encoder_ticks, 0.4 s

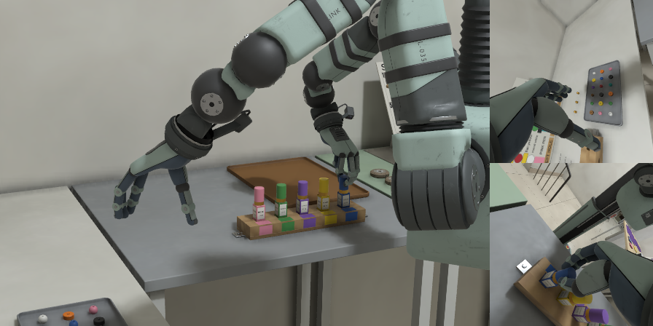R joints 133 34 -9 81 41 -78 155, 368 -447 894, 0 -1 -100, -76 65 -1, 12, tips 11 27 104, 20 49 104, 5 54 105, -9 36 47. L joints 170 -13 -36 129 -34 -11 -11, 433 287 1054, 0 0 -100, -100 0 0, 81, tips 13 10 103, 18 -89 104, 3 -89 105, -11 -90 102. Torso joints 681. Base. Camera -79 1223 1444, 36 -89 -29, -92 -38 0
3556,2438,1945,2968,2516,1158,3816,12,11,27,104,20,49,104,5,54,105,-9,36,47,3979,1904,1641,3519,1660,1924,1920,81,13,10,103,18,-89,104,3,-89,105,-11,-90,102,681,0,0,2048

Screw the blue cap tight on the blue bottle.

3552,2445,1954,2961,2518,1159,3826,11,10,26,104,20,50,103,4,55,105,-9,35,47,3978,1904,1642,3518,1660,1923,1921,81,13,10,103,18,-89,104,3,-89,105,-11,-90,102,680,0,0,2048
